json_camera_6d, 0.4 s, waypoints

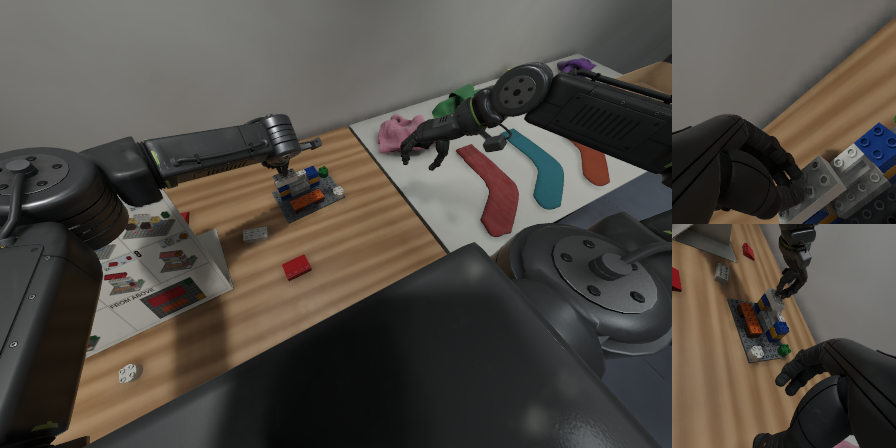R 189 -139 507, 0 51 86, -92 -34 20, 44, tips 13 11 104, 20 68 105, 5 68 105, -9 34 55, -18 32 50. L -144 -144 612, 0 51 86, 50 75 -44, 4, tips 13 -31 105, 20 -47 105, 5 -47 105, -8 -34 56, -18 -33 50. Base. Camera 560, 0 -50 -86
{"right": {"position": [0.189, -0.139, 0.507], "rotation": [-0.392, 0.793, -0.467, -0.920, -0.338, 0.198], "gripper": 0.044, "thumb": [0.013, 0.011, 0.104], "index": [0.020, 0.068, 0.105], "middle": [0.005, 0.068, 0.105], "ring": [-0.009, 0.034, 0.055], "little": [-0.018, 0.032, 0.050]}, "left": {"position": [-0.144, -0.144, 0.612], "rotation": [0.865, -0.432, 0.257, 0.502, 0.747, -0.436], "gripper": 0.004, "thumb": [0.013, -0.031, 0.105], "index": [0.020, -0.047, 0.105], "middle": [0.005, -0.047, 0.105], "ring": [-0.008, -0.034, 0.056], "little": [-0.018, -0.033, 0.050]}, "base": [0.000, 0.000, 0.000]}

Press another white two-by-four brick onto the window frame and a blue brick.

{"right": {"position": [0.189, -0.139, 0.508], "rotation": [-0.402, 0.791, -0.461, -0.916, -0.347, 0.203], "gripper": 0.044, "thumb": [0.013, 0.010, 0.104], "index": [0.020, 0.069, 0.105], "middle": [0.005, 0.068, 0.105], "ring": [-0.009, 0.034, 0.055], "little": [-0.018, 0.032, 0.049]}, "left": {"position": [-0.143, -0.134, 0.628], "rotation": [0.870, -0.423, 0.252, 0.492, 0.752, -0.439], "gripper": 0.004, "thumb": [0.013, -0.031, 0.105], "index": [0.020, -0.047, 0.105], "middle": [0.005, -0.048, 0.105], "ring": [-0.008, -0.034, 0.056], "little": [-0.018, -0.033, 0.050]}, "base": [0.000, 0.001, 0.000]}
